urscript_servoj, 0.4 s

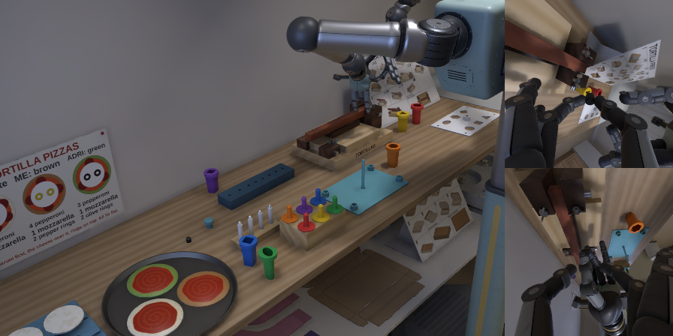R joints 112 42 -117 119 -37 16 -8, 473 -29 273, 0 56 -83, -100 0 0, 34, tips 0 -28 145, 23 99 132, 0 24 146, -23 102 130. L joints 102 45 -123 127 -17 -13 -89, 475 4 230, 28 -68 -68, 26 -62 74, 11, tips 0 17 145, 23 -78 145, 0 -11 146, -23 -78 146. Torso joints 868. Base. Camera -710 1542 949, 69 -56 -47, -66 -75 -8
servoj([1.9584, 0.7250, -2.0467, 2.0724, -0.6522, 0.2710, -0.1454]) # right
rq_move(185) # right
set_thumb([0.000, -0.028, 0.145]) # right
set_index([0.023, 0.099, 0.132]) # right
set_middle([0.000, 0.024, 0.146]) # right
set_ring([-0.023, 0.102, 0.130]) # right
servoj([1.7846, 0.7933, -2.1542, 2.2248, -0.2967, -0.2260, -1.5503]) # left
rq_move(233) # left
set_thumb([0.000, 0.017, 0.145]) # left
set_index([0.023, -0.078, 0.145]) # left
set_middle([0.000, -0.011, 0.146]) # left
set_ring([-0.023, -0.078, 0.146]) # left
set_torso([0.868])
set_base([0.000, 0.000, 0.0000])

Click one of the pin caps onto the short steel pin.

servoj([1.9390, 0.7133, -2.0478, 2.0677, -0.6391, 0.2516, -0.1461]) # right
set_thumb([0.000, -0.027, 0.145]) # right
set_index([0.023, 0.103, 0.129]) # right
set_middle([0.000, 0.024, 0.147]) # right
set_ring([-0.023, 0.103, 0.129]) # right
servoj([1.7440, 0.8223, -2.1520, 2.0400, -0.2130, 0.2486, -1.8820]) # left
rq_move(255) # left
set_thumb([0.000, 0.008, 0.141]) # left
set_middle([0.000, 0.001, 0.141]) # left
set_ring([-0.023, -0.078, 0.145]) # left
set_base([0.000, 0.000, 0.0003])
